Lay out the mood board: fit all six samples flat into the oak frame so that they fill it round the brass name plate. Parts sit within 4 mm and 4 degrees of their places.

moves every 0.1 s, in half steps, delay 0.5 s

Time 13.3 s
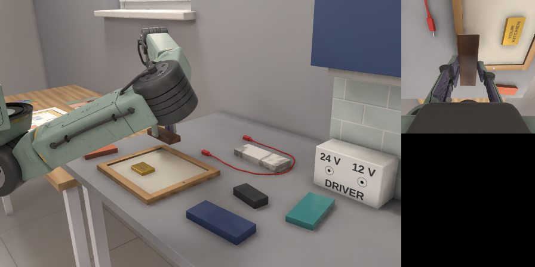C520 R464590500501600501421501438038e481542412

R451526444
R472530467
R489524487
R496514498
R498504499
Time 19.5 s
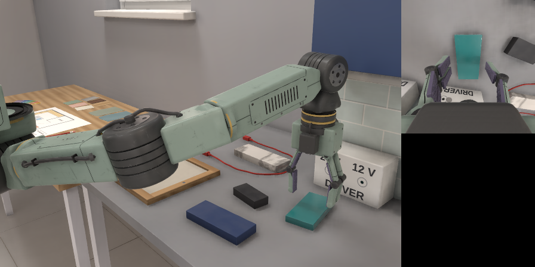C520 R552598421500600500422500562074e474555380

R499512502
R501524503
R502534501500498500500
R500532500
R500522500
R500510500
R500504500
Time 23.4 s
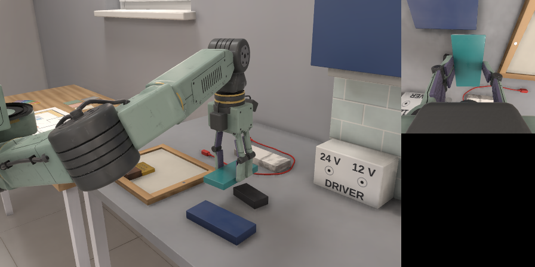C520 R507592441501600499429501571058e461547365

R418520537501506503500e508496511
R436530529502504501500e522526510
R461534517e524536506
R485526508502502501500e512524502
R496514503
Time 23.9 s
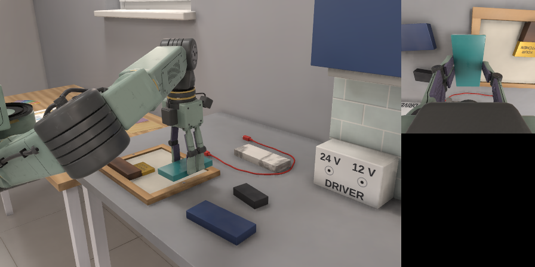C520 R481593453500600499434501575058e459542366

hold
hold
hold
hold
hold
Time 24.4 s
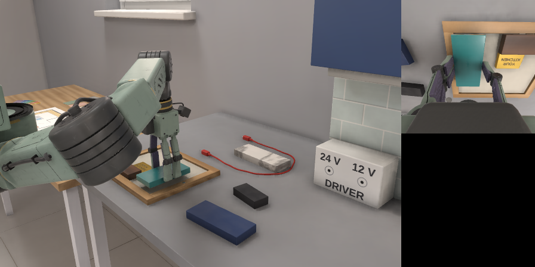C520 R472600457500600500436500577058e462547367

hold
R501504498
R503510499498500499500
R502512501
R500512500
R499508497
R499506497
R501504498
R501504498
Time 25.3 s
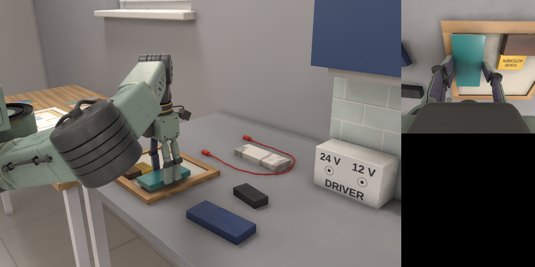C520 R472602457500600499436501577058e462547367

hold
hold
R500502500500500500510
R500502500500500500508
hold
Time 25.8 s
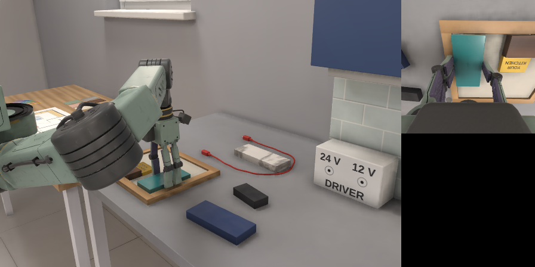C520 R472603456500600500436500577058e462548367

hold
R500494500
R500484500
R505468498
R515452494
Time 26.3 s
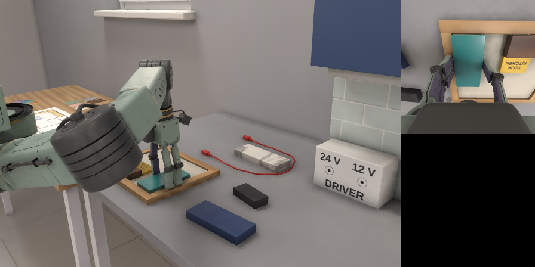C520 R472604456500600500436500577067e462548366

R537448486500504500528
R566460475499506502500
R587478465499508502500
R595492463500508500500
R598498462501508498500
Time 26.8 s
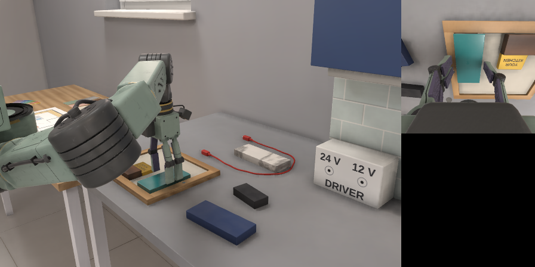C520 R475596455500600500436500577067e461546367

R598500462499508497500
R598502462498508499500
R597504464498506499500
R589512466499506497500
R575522470499506497500
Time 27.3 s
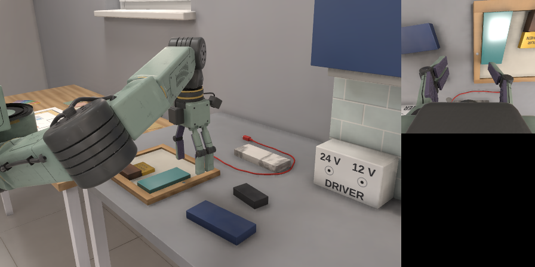C520 R495591447499600501441499581093e461547365

R554528479
R531528489501502498500
R510520499
hold
R500502500
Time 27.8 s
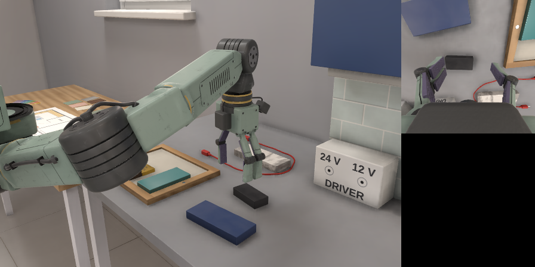C520 R519593438499600500446500584095e465550368

hold
hold
hold
hold
hold
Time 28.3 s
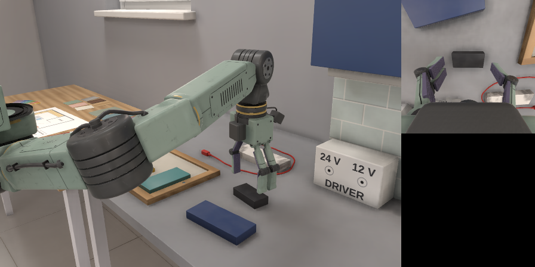C520 R523597437500600500447500585095e466552369

R499512502498502499500
R499524502
R499530502
R500528500
R500520500
R500512500
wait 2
R500500500500500500491
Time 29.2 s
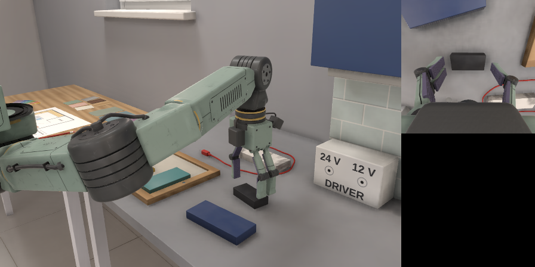C520 R522603437500600500448500585095e466555368

hold
hold
hold
R500500500500500500482
hold
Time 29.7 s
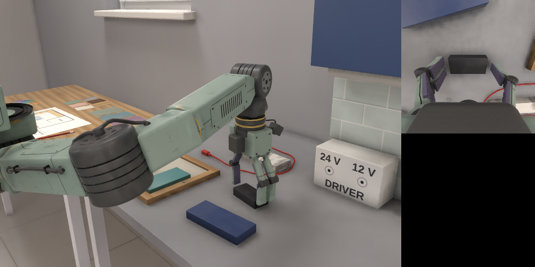C520 R522604437500600500448501585095e466555368

hold
hold
hold
hold
hold
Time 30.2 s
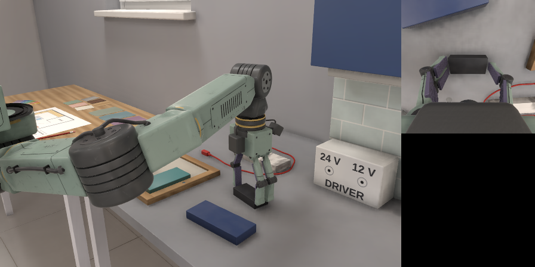C520 R522604437500600500448501585079e466555368

hold
R500490500
R500476500
R494454503500494500500
R485442506500486500500
R474450511500474500500
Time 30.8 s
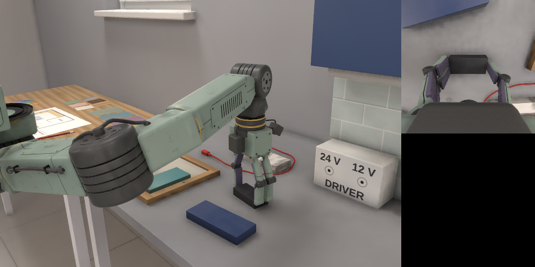C520 R522604437500600500448501585079e466555368

R463466514499466502500
R455480519499462502500
R453486520500462500500
R453492520500462500500
R453496520501464503500
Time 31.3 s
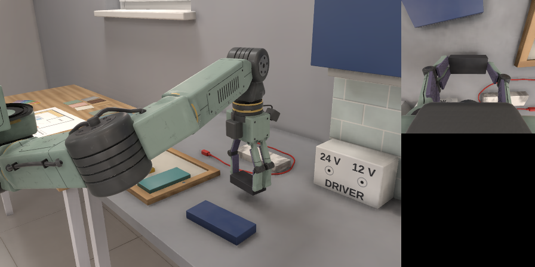C520 R520594438501600500440501580079e465551368

R450498521501462503500e494496494
R451498519500462500500e489482496
R453498520500464500500e490484497
R452498522499462502500
R453500520500462500500
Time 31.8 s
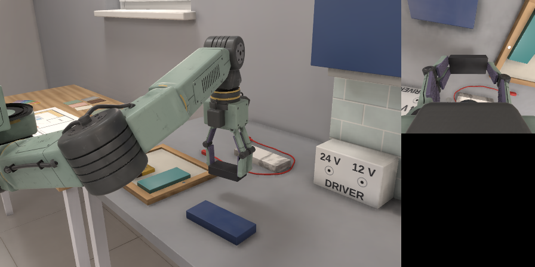C520 R507591443500600500416501555079e464551367

R450500521502462501500
R451498519501464503500
R451498519499462502500
R453500520500462500500
R452500522500462500500
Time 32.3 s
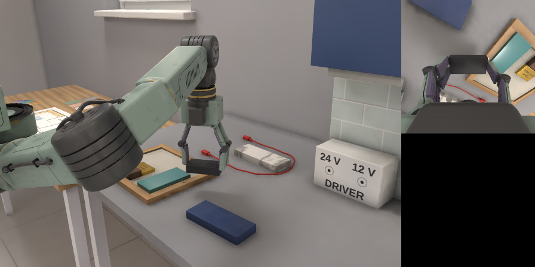C520 R493591449501600499402501520079e463549367

R453498520499464502500
R453498520499464502500e502486508
R450500521502462501500e494474506
R450500521502462501500e500482509
R451502519502462501500e509500512
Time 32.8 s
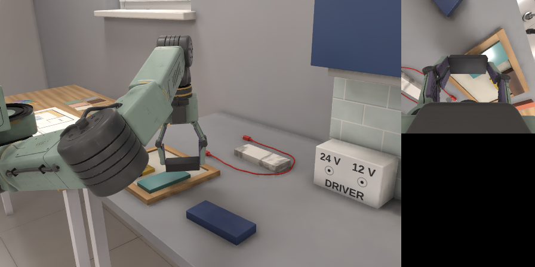C520 R482591454501600500401501488079e465551368

R453506520499464502500
R458510518500468500500
R462514516500470500500
R474516511500480500500
R485518508499488502500
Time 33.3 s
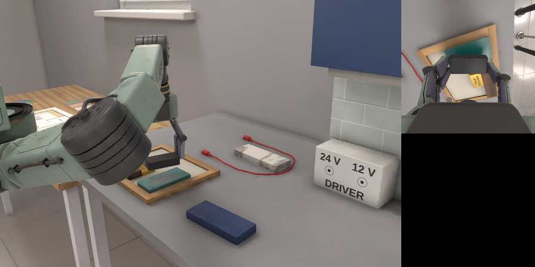C520 R469591459501600500411501455079e466548371

R494512503
R498504499502498501500
hold
R500498500
hold
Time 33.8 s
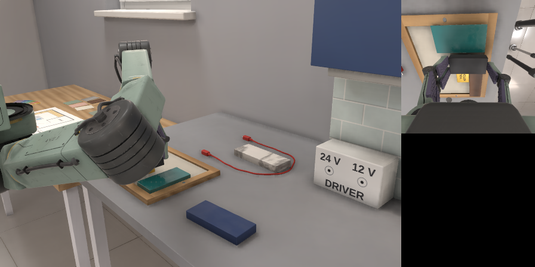C520 R461595463501600500422500437079e469550374

hold
hold
hold
R502502501
R502506501
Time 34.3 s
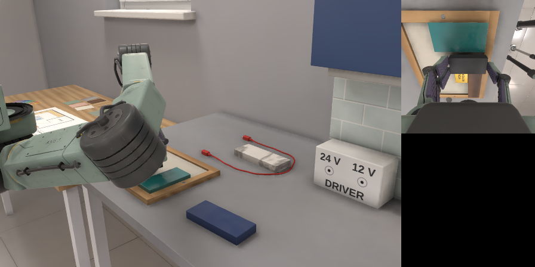C520 R460595463500600500423500436079e469551374

R500508500
R500508500
R501512498
R501516498
R500518500
R500516500
R498510499
R498506499
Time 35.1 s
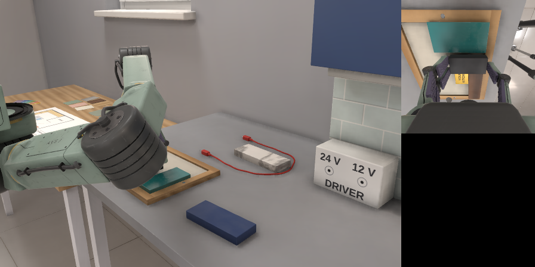C520 R461597463500600500423500436079e470552374

hold
R500504500
hold
hold
hold
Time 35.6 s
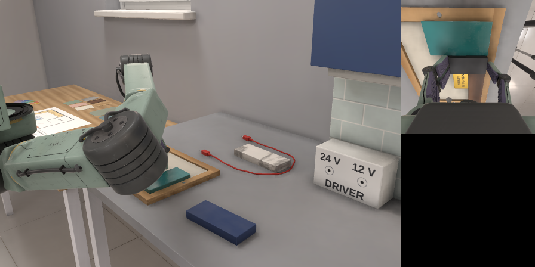C520 R461601463500600500423500436079e470554374

R500500500500500500510
R500500500500500500508
hold
hold
R500494500
R500484500
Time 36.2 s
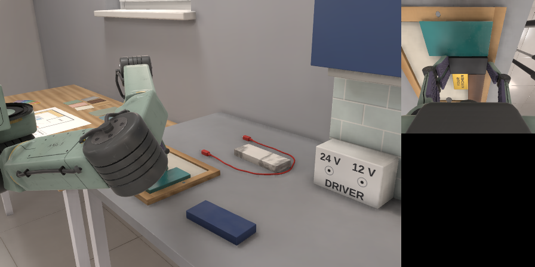C520 R460602463500600500423500436079e470554373

R506470494
R513454484
R531454464500500500488e473490470
R549466443500498500500e450484445
R562484427500496500500e440492438
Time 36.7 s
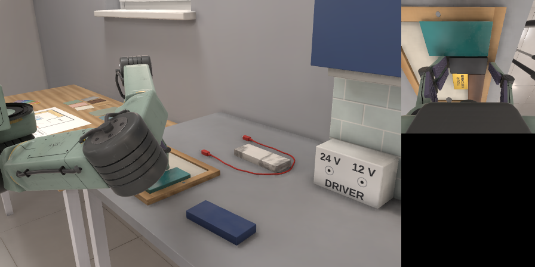C520 R460601463500600500423500436087e470553374

R568494421498496499500e437488441
R571500420498496499500e445500450
R567500423498496499500e449496459
R569500419500496500500e450492466
R571498420498496499500e461498472
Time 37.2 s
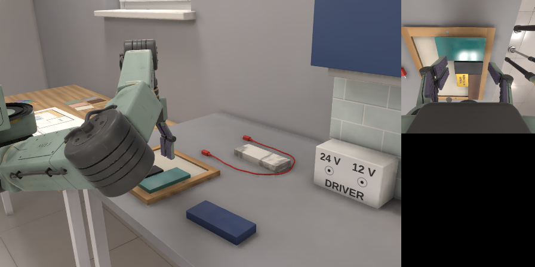C520 R468592454500600501424501435078e461551363

R570502422498496499500e473508478
R570504422498496499500e470490484
R562510427498496499500e474488488
R552516437e487504491
R539524457498498499500e496518491
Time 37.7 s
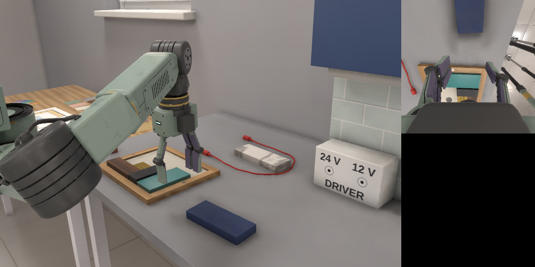C520 R486591433500600501426500433075e448550352

R522524476e498516492
R508518493e498510495
Re499502497
hold
hold
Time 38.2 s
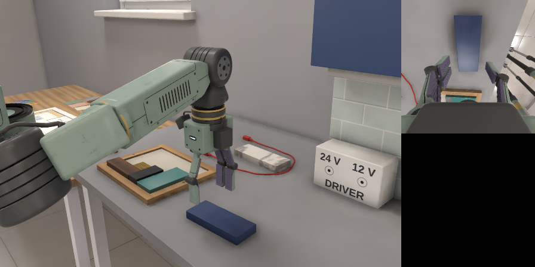C520 R503595413499600500428500430075e443552349

hold
R500500500
hold
hold
R500512500502498501500
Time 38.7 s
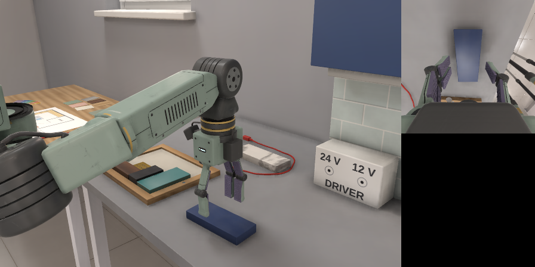C520 R504597413500600500429500430075e443553349

R499526502
R499534502
R500532500
R500522500
R500512500
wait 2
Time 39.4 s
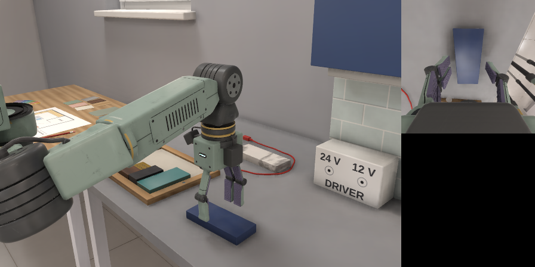C520 R504602413499600500429500429075e443555348

R500500500501500498491
hold
hold
hold
R500500500500500500482
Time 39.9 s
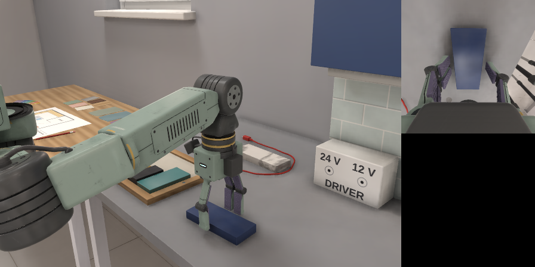C520 R504605413500600500429500429075e443557347

hold
hold
hold
hold
hold
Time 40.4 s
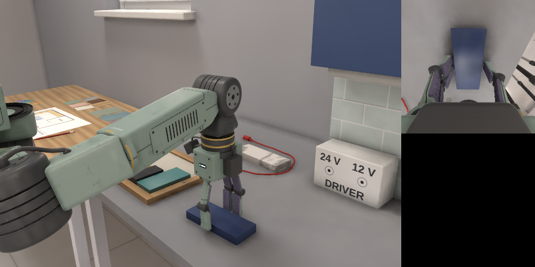C520 R504605413500600501429501429062e443557347

hold
hold
R500488500
R499474502
R494450511500494500500
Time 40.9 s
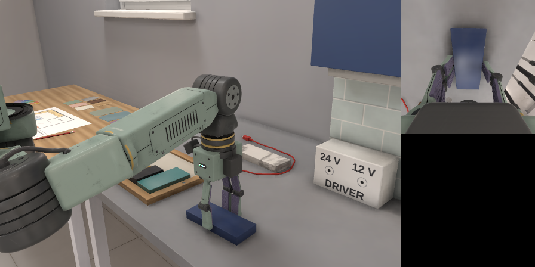C520 R504605413500600501429501429058e443557347

R485436524500486500500
R472446546499474502500
R463466564499466502500
R457486575500462500500
R457494575500462500500
R456498576502460501500
R456500576502460501500e536494531
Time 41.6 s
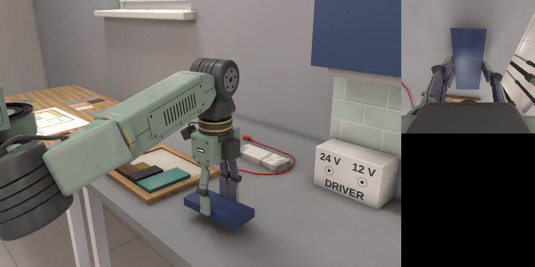C520 R501593418500600501437501423058e444551350

R455500578502460501500
R457498575500462500500
R457500575500462500500
R456500576500460500500
R456500576502460501500
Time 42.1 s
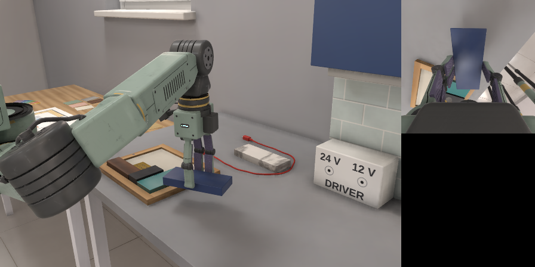C520 R491591436500600500464500407058e453550357

R456498576502462501500
R454498575502462501500e540490565
R455500574500462500500e538488568
R457500575500460500500e538492573
R457500575502460501500e536494576
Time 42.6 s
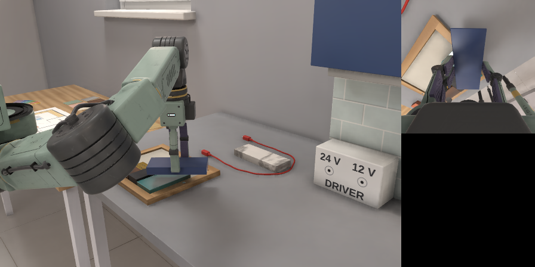C520 R479591456500600500500500400058e465548370

R456500576502462501500
R457502575502462501500
R460508569500466500500
R464514562500470500500
R475520541500480500500
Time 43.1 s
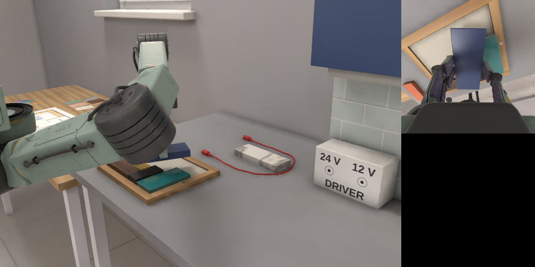C520 R466591477500600500539500408058e476546389

R486522522502488501500
R496514507
hold
hold
hold
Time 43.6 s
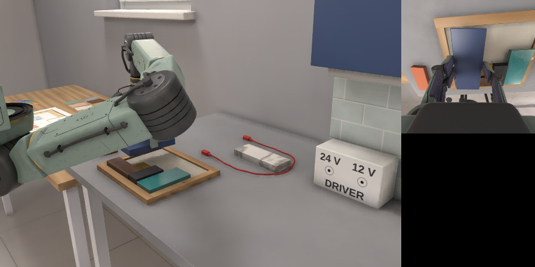C520 R457593493500600499562500421058e482546409

hold
hold
hold
R500502500
R502506501
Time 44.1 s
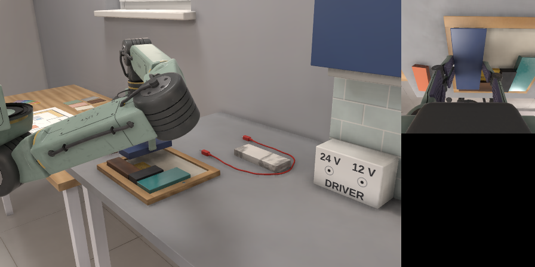C520 R456596495499600500564500423058e482547409

R500508500
R500508500
R500512500
R500516500
R500518500
R500516500
R499512502
R499506502
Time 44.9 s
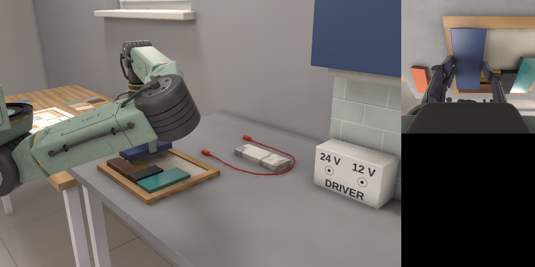C520 R456599495499600500564500423058e483548409

R500504500
R500504500
R500504500
hold
R500502500500500500500
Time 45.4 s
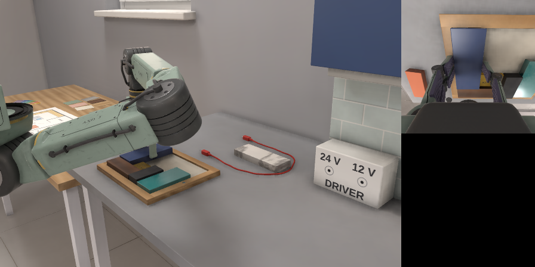C520 R456602495499600500564500423058e483550409

hold
R500502500500500500510
R500502500500500500508
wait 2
R500498500
R500490500
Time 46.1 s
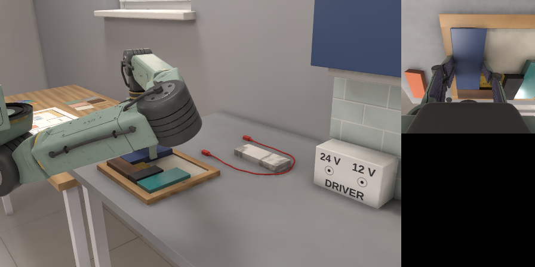C520 R456602495499600500564501423059e483550409

R498478499
R489462503500502500500
R476450510500504500488e489464517
R449458522500506500500e488456534
R422472530500508500500e492464557
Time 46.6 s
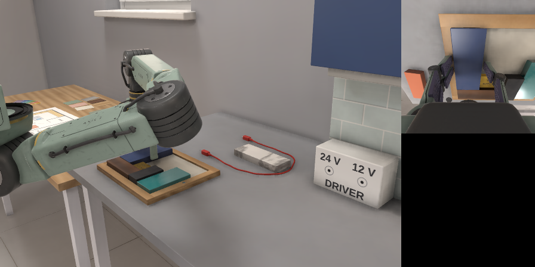C520 R456602495499600500564501423067e483550409

R408488534500508500500e502492576
R405496537500510500500e500498589
R405502537500510500500e500506593
R407506536500508500500e494506595
R419516531500508500500e489500578
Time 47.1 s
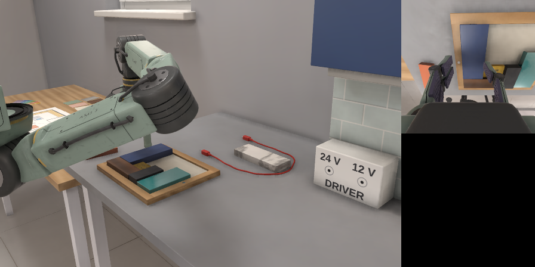C520 R446592499500600500561501421056e481542416

R437524523499506502500e492512564
R461526513501504503500e500528546
R485522508e507534524
R496514503e506522510
hold
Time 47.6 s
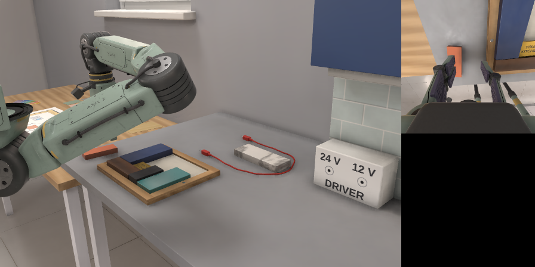C520 R422593508501600500554499416055e479542439

hold
hold
hold
hold
hold
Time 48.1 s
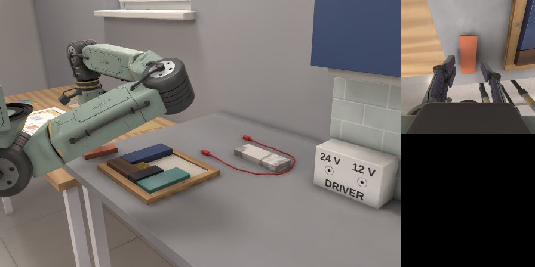C520 R417597510500600500553500415055e480547446

R503510499
R503522499498502499500
R503530499
R500528500501500498500
R502520501
R500510500
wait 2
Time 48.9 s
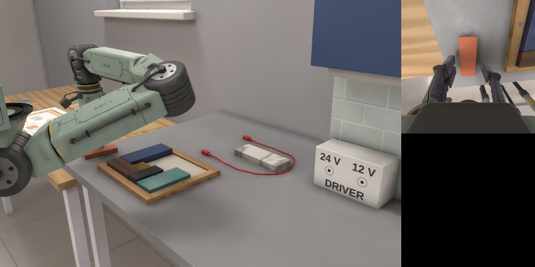C520 R417602510500600499552499415055e481548446

R500500500500500500491
hold
hold
hold
R500502500500500500482
hold
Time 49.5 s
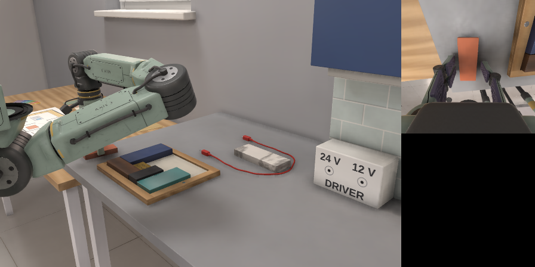C520 R417604510500600500552500415055e481549446

R500500500
hold
hold
hold
hold
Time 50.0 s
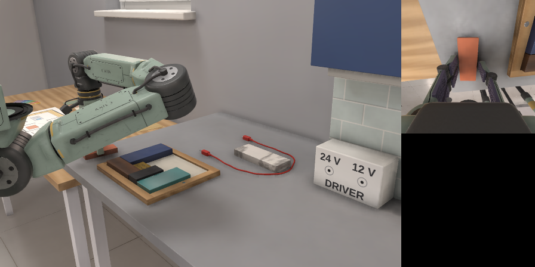C520 R417604510500600500552500415039e481550446

hold
R500488500
R501474498500502500500
R506456497500508500500
R513444493500514500500
R524450486500524500500
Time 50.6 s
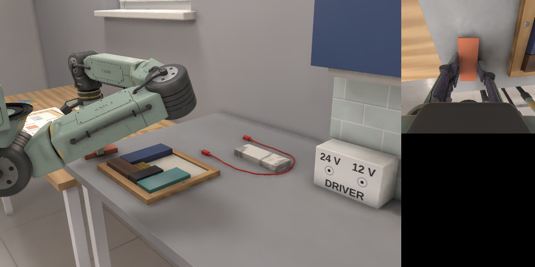C520 R417604510500600500552500415038e481550446

R535464478500532500500
R542480473498536499500
R546488470498538499500
R544494469500538500500
R545496472500538500500
